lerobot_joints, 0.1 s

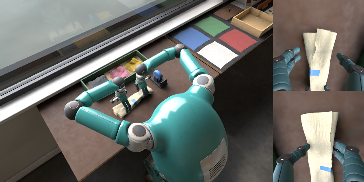R joints 103 52 -73 115 -95 87 84, 430 -72 39, -1 0 -100, -100 -3 1, 45, tips 0 -31 145, 12 30 146, -12 31 147. L joints 116 60 -86 121 -87 77 88, 415 99 62, -1 -1 -100, 100 3 -1, 99, tips 0 58 146, 12 -57 147, -12 -57 147. Torso joints 375. Base. Camera -185 440 1119, 48 -37 -80, -63 -78 -2
{"right_j1.pos": 102.8, "right_j2.pos": 51.9, "right_j3.pos": -73.3, "right_j4.pos": 115.5, "right_j5.pos": -94.7, "right_j6.pos": 87.2, "right_j7.pos": 84.4, "right_grip.pos": 35, "right_thumb_x.pos": 0.0, "right_thumb_y.pos": -31.4, "right_thumb_z.pos": 145.3, "right_index_x.pos": 11.5, "right_index_y.pos": 29.9, "right_index_z.pos": 146.5, "right_middle_x.pos": -11.5, "right_middle_y.pos": 30.7, "right_middle_z.pos": 146.6, "left_j1.pos": 115.5, "left_j2.pos": 60.1, "left_j3.pos": -86.3, "left_j4.pos": 121.5, "left_j5.pos": -87.0, "left_j6.pos": 77.0, "left_j7.pos": 87.7, "left_grip.pos": 78, "left_thumb_x.pos": 0.0, "left_thumb_y.pos": 58.4, "left_thumb_z.pos": 146.0, "left_index_x.pos": 11.5, "left_index_y.pos": -57.3, "left_index_z.pos": 147.0, "left_middle_x.pos": -11.5, "left_middle_y.pos": -57.2, "left_middle_z.pos": 147.2, "t1.pos": 375.3, "forward.pos": 0.0, "left.pos": 0.0, "turn_left.pos": 0.0}

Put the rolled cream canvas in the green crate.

{"right_j1.pos": 102.7, "right_j2.pos": 51.9, "right_j3.pos": -73.3, "right_j4.pos": 115.7, "right_j5.pos": -94.8, "right_j6.pos": 87.1, "right_j7.pos": 84.6, "right_grip.pos": 41, "right_thumb_x.pos": 0.0, "right_thumb_y.pos": -35.1, "right_thumb_z.pos": 145.2, "right_index_x.pos": 11.5, "right_index_y.pos": 34.5, "right_index_z.pos": 146.5, "right_middle_x.pos": -11.5, "right_middle_y.pos": 33.5, "right_middle_z.pos": 146.6, "left_j1.pos": 115.1, "left_j2.pos": 59.9, "left_j3.pos": -86.5, "left_j4.pos": 121.4, "left_j5.pos": -87.6, "left_j6.pos": 76.7, "left_j7.pos": 87.8, "left_grip.pos": 80, "left_thumb_x.pos": 0.0, "left_thumb_y.pos": 59.3, "left_thumb_z.pos": 145.0, "left_index_x.pos": 11.5, "left_index_y.pos": -58.3, "left_index_z.pos": 147.0, "left_middle_x.pos": -11.5, "left_middle_y.pos": -57.9, "left_middle_z.pos": 147.1, "t1.pos": 375.3, "forward.pos": 0.0, "left.pos": 0.1, "turn_left.pos": 0.0}
